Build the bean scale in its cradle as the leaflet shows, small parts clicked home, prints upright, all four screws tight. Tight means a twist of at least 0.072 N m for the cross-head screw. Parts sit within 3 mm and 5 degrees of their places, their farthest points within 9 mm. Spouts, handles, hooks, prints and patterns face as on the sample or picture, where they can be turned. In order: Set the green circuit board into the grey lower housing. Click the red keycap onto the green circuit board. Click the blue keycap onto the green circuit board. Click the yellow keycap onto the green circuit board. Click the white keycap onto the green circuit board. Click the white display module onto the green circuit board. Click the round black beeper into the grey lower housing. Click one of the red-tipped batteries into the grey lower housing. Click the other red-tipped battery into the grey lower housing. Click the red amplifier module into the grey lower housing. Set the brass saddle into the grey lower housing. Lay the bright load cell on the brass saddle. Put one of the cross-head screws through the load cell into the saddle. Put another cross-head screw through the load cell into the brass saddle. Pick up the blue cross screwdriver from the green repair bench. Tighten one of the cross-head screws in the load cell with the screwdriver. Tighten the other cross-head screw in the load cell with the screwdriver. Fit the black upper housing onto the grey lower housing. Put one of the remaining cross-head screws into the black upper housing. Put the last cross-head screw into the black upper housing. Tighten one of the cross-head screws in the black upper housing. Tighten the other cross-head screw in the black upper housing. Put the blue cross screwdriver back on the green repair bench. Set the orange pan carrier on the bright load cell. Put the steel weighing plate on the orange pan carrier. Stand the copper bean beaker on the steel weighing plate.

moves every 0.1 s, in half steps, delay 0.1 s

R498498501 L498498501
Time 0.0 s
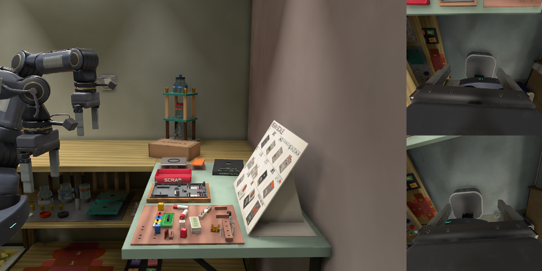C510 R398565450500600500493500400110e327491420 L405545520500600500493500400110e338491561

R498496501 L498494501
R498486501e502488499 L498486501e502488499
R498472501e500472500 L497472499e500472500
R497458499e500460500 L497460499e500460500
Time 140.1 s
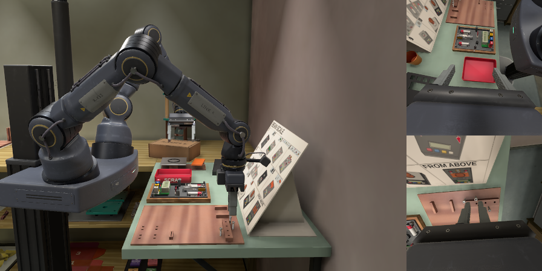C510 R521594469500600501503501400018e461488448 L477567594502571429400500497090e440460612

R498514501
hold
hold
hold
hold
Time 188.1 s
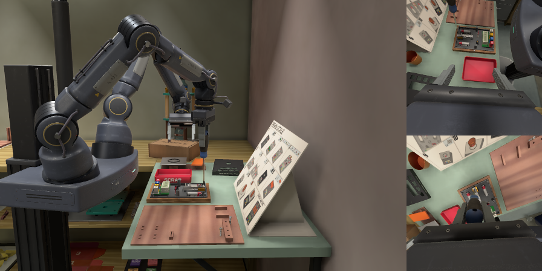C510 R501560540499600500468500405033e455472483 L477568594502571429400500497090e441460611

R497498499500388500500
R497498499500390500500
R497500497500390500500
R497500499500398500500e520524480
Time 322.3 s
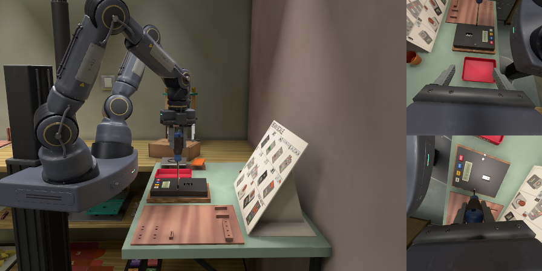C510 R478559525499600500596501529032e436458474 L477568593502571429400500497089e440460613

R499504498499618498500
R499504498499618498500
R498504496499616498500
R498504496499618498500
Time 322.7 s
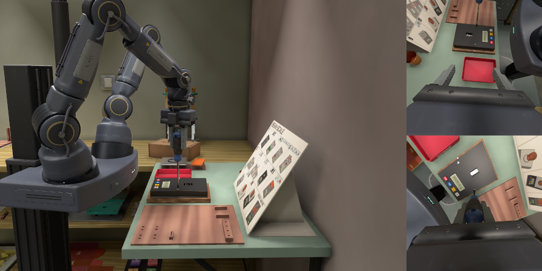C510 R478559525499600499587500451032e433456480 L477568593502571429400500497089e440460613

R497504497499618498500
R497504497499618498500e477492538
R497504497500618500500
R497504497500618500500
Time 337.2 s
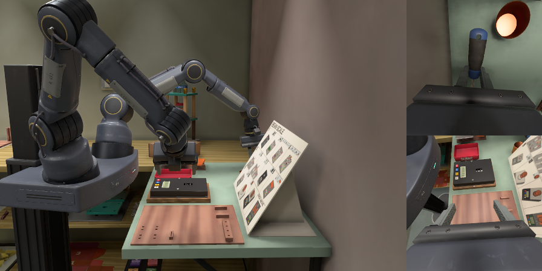C510 R480568484498571571600500503091e428470431 L560597604515599494401515498025e488494589

L497542499
L497532499
L498514501
L497504499
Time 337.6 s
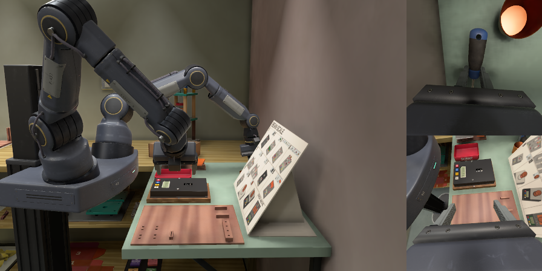C510 R480568484498571571600500503091e428470431 L560606604515599494401515498025e491500589

hold
hold
L497500499
L497498499500500500514
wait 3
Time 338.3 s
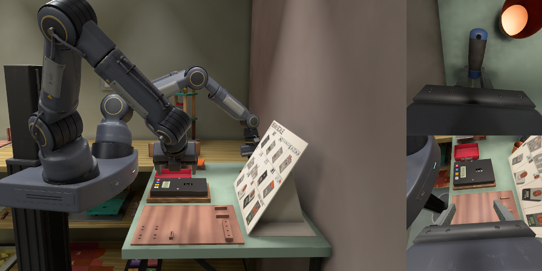C510 R480568484498571571600500503091e428470431 L560606604515599495401515498027e491500589

hold
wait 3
L497486499
L497468499
L498442501
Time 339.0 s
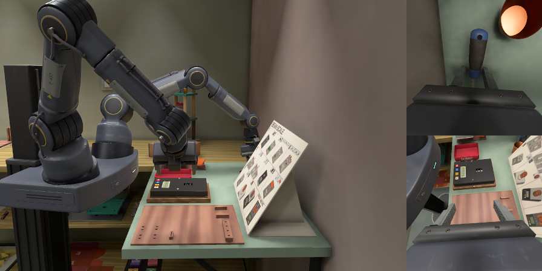C510 R480568484498571571600500503091e428470431 L560605603515599495401515498039e491499589

L491430504
L462434512501504502500
L431448521502506504500
L402464531503508507500e453432512
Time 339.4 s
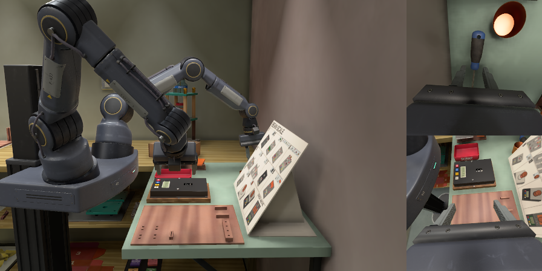C510 R480568484498571571600500503091e428470431 L557593604515599495401515499039e486490590

L388476538503508507523e449436513
L378486540504510509500
L376492541504510509500
L380498539504508509500
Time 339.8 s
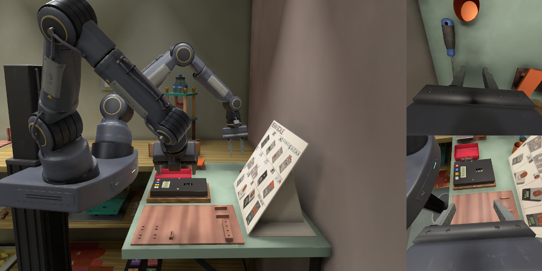C510 R480568484498571571600500503091e428470431 L535587612510599496401510506039e475476593

L378506540504508509500
L376512541504510509500
L381518538503510507500e464478522
L404524531502508506500
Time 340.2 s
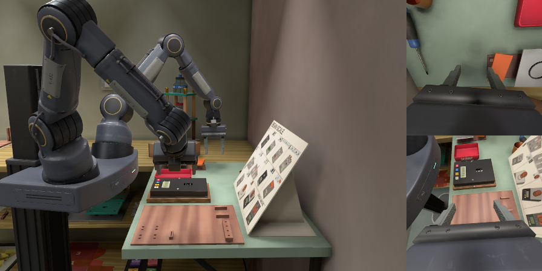C510 R480568484498571571600500503091e428470431 L511588620504600499401504512062e465468599

L427528523502504506500
L460528513502502504500
L483526505
hold
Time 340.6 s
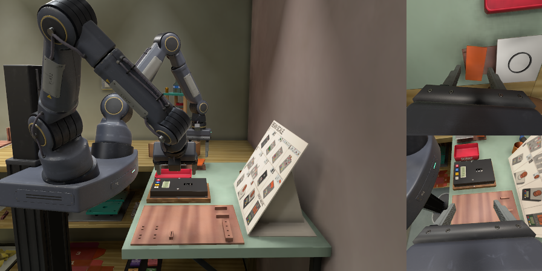C510 R480568484498571571600500503091e428470431 L495594625501600500401501516062e462468603

hold
L500498500
hold
hold
hold
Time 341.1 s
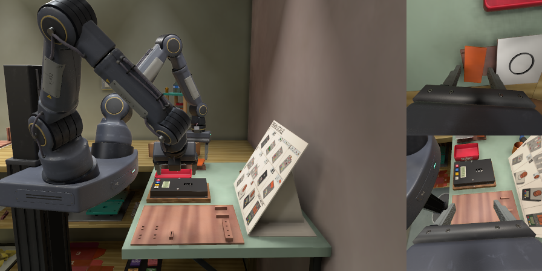C510 R480568484498571571600500503091e428470431 L495596625500600500401500516062e463469604

L499510498
L500522496500502500500
L498526496
L499522498
L498512501
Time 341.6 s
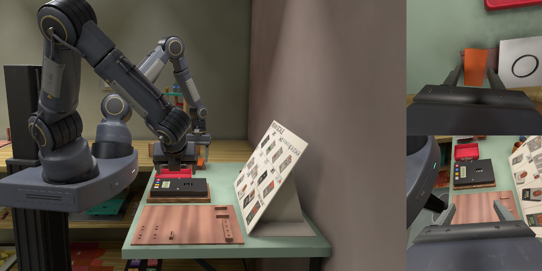C510 R480568484498571571600500503091e428470431 L495600625500600500401500517062e466471604

hold
hold
L497498499500500500472
hold
hold
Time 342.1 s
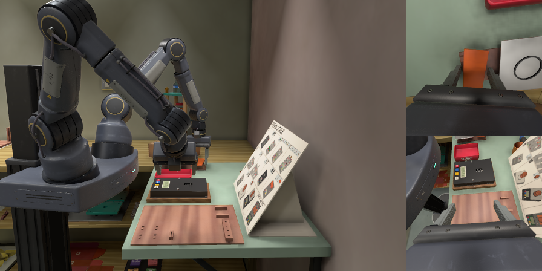C510 R480568484498571571600500503091e428470431 L495601625500600500401500517062e467472605

hold
hold
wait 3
L498484501
L500464500
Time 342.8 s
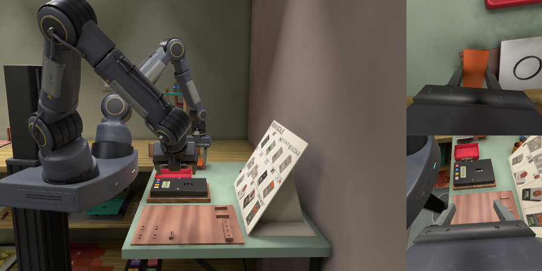C510 R480568484498571571600500503091e428470431 L495601625500600500401500517049e467472605

L498442494
L497430482500498500500
L492440447500496500500
L490458411500494500500e472464445
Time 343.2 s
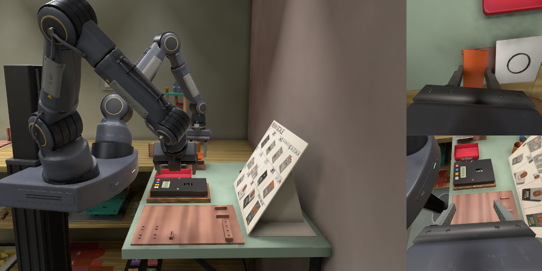C510 R480568484498571571600500503091e428470431 L495591623501600500401500516049e460466602

L487474386500492500500e479470433
L486480377500492500500
L484486374500492500500
L485490371500492500500
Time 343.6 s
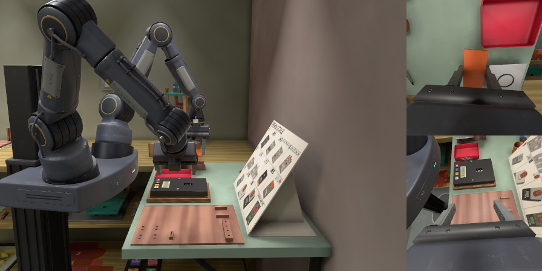C510 R480568484498571571600500503091e428470431 L493585602501600501401500511049e454459590

L486496373498492501500
L487500370498492501500e495496419
L485504371498492501500
L486508373500492500500
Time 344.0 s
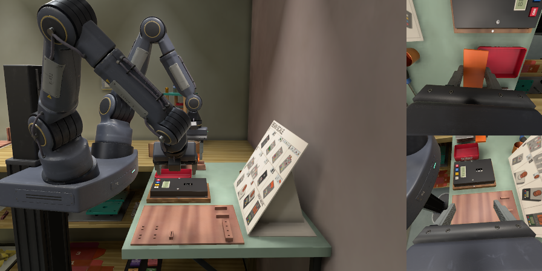C510 R480568484498571571600500503091e428470431 L490584576500600501400500506049e452457575

L485514376500492500500
L488516381497492499500
L488516398497494499500
L491514423498496501500e497518443
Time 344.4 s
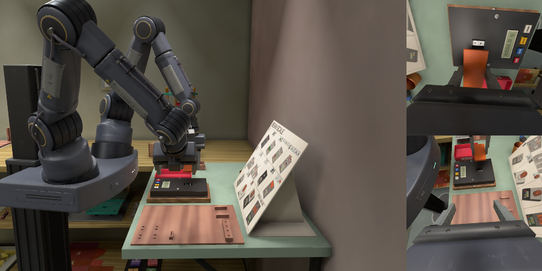C510 R480568484498571571600500503091e428470431 L488587550500600501400500500049e451459557

L494518457498498501500
L497520484
L499512498
hold
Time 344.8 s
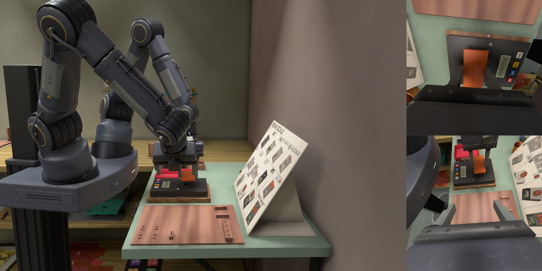C510 R480568484498571571600500503091e428470431 L486591539500600500400500498049e451462548

L499498503
hold
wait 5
L498502501
L498506501
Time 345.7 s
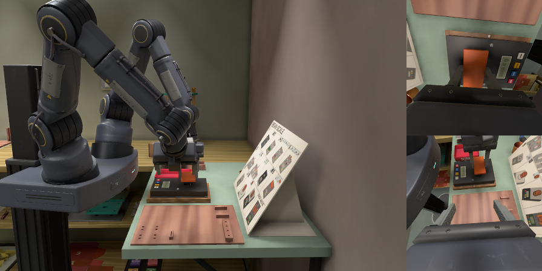C510 R480568484498571571600500503091e428470431 L486591539500600500400500498049e452463548

L499508503502502499500
L499510503
L498510501
L498512501
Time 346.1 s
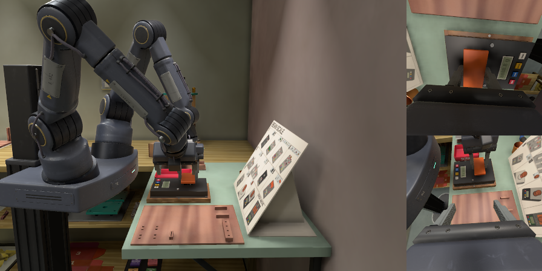C510 R480568484498571571600500503091e428470431 L487593539500600501400500499049e453464547

L498510501
L498510501
L498510501
hold
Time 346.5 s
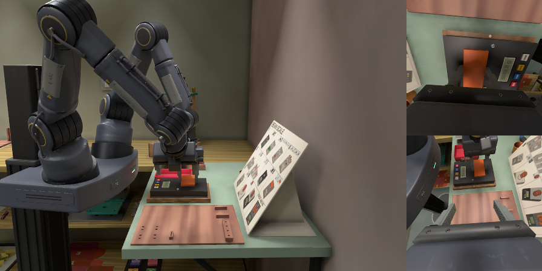C510 R480568484498571571600500503091e428470431 L486595539500600501400500499049e455465546

hold
L498498501
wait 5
L499500503500500500510
L499500503500500500508
hold
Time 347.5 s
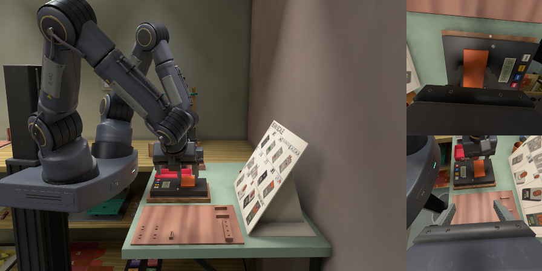C510 R480568484498571571600500503091e428470431 L486596539500600501400500499049e455466546

hold
hold
hold
L498490501
L499472503
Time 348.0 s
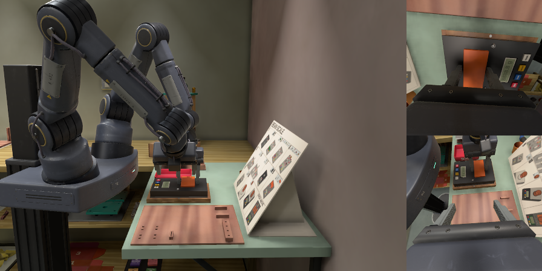C510 R480568484498571571600500503091e428470431 L486596539500600501400500499057e455466546

L493460525
L481462563
L476468600
L470474622
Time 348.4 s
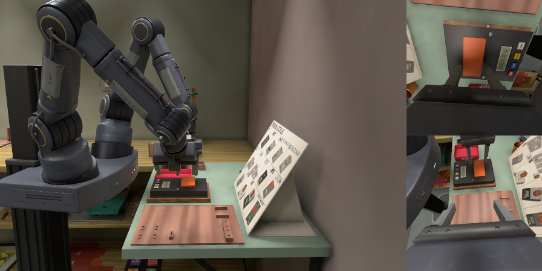C510 R480568484498570571600500503091e428470431 L484589547500600501400500499057e451461552

L467482630500498500514
L466488633e485480591
L466492633e484486590
L466496633500500500500e484492588
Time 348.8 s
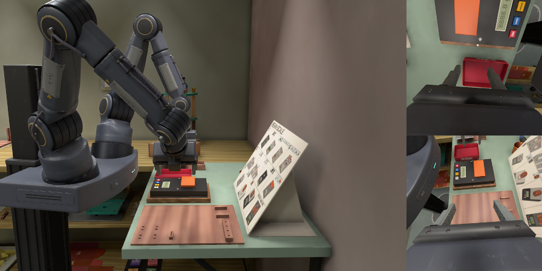C510 R480568484498571571600500503091e428470431 L478585573500600500400500498070e448455572

L468502632e486500583
L468506636e488506582
L466512633e491510576
L467516634502498499500e499516572
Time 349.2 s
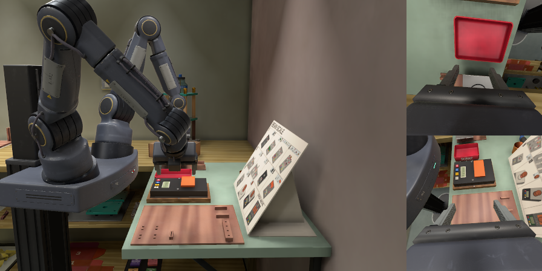C510 R480568484498571571600500503091e428470431 L472586600500600500400500498071e444454590

L469522620
L476526600
L485530565501500502500
L492532532
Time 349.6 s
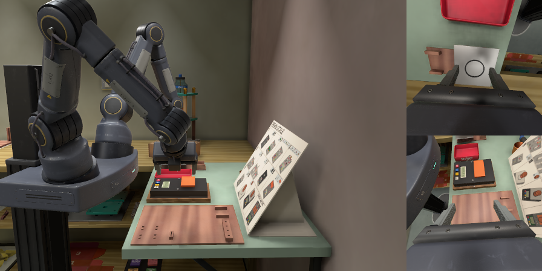C510 R480568484498571571600500503091e428470431 L467591623501600500400501497071e445458604

L497524508
L498512501
hold
hold
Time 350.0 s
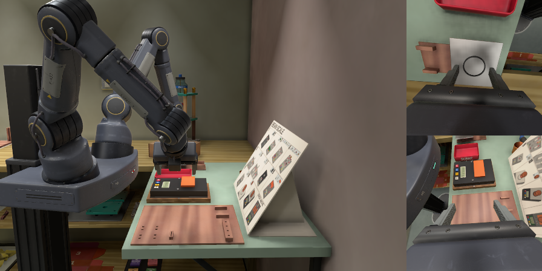C510 R480568484498571571600500503091e428470431 L466595625500600500400500497071e449462608

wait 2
L499506498
L498514496
L499518498
L497514499
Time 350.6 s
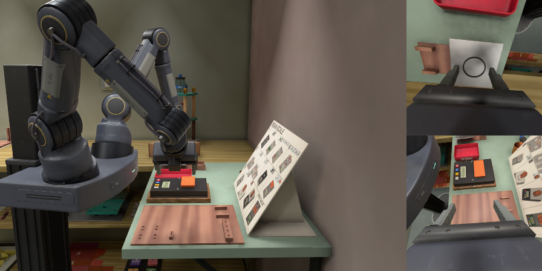C510 R480568484498571571600500503091e428470431 L466596625500600500400500497071e450463609

L498508501
hold
hold
L498498501500502500472
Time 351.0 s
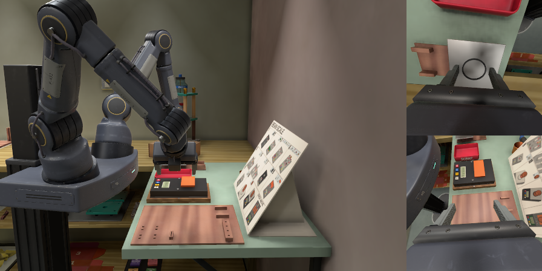C510 R480568484498571571600500503091e428470431 L466598625500600500400500497071e452464610

hold
hold
hold
hold
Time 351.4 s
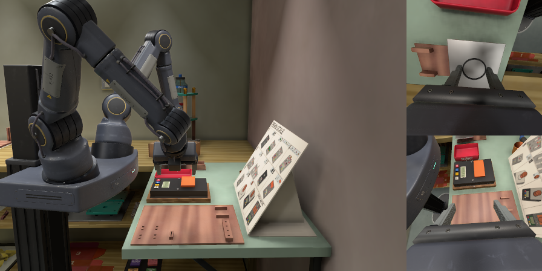C510 R480568484498571571600500503091e428470431 L466598625500600500400500498057e452464610

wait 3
L497482499
L498464496
L503444481
L509436461
